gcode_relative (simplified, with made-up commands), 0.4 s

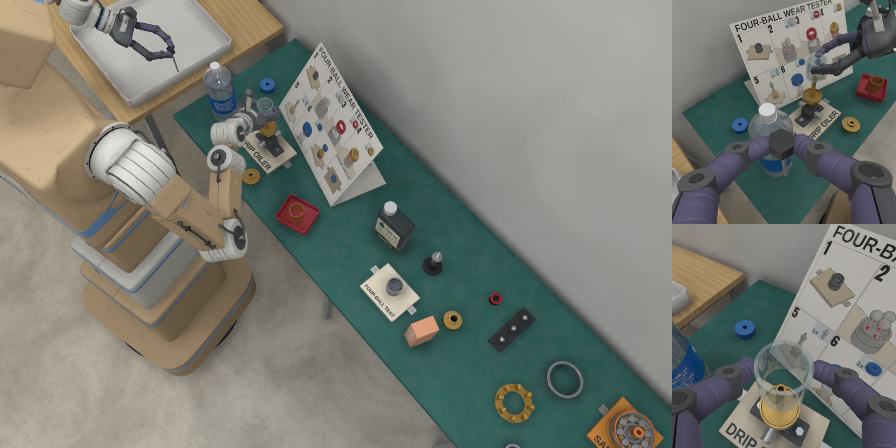R 470 -173 953, 79 21 -58, 26 -97 0, 41, tips 0 -29 146, 0 28 147. L 405 88 1064, 43 -70 -58, -85 -52 0, 13, tips 0 13 146, 0 -16 146. Base. Camera -196 -831 2274, 34 20 -92, 58 -82 3

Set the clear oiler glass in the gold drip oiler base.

T1 G91 G1 X-0.3 Y0.9 Z-41.4 A-0.3 B0.2 C0.0 S25.8
T2 G91 G1 X0.0 Y0.0 Z0.0 A0.0 B0.0 C0.0 S0.0
